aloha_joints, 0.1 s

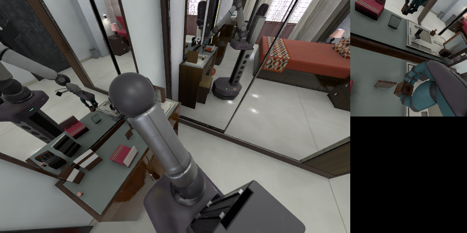R joints -16 31 -19 107 55 17 -50, 573 43 143, -7 7 -99, 100 7 -7, 23, tips 15 28 124, 24 66 125, 7 66 125, -10 43 56, -22 42 51. Torso joints 670. Base. Head -38 48. Camera 5 106 775, 53 -41 -75, -61 -79 0
[-0.275, 0.542, -0.325, 1.863, 0.961, 0.291, -0.866, 0.24, 0.015, 0.028, 0.124, 0.024, 0.066, 0.125, 0.007, 0.066, 0.125, -0.010, 0.043, 0.056, -0.022, 0.042, 0.051, 0.670, 0.000, 0.000, 0.000, -0.657, 0.843]

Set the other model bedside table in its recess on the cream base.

[-0.346, 0.563, -0.458, 1.883, 0.946, 0.261, -0.673, 0.09, 0.016, 0.042, 0.121, 0.023, 0.059, 0.123, 0.006, 0.058, 0.122, -0.010, 0.042, 0.056, -0.021, 0.041, 0.051, 0.670, 0.000, 0.000, 0.000, -0.655, 0.843]
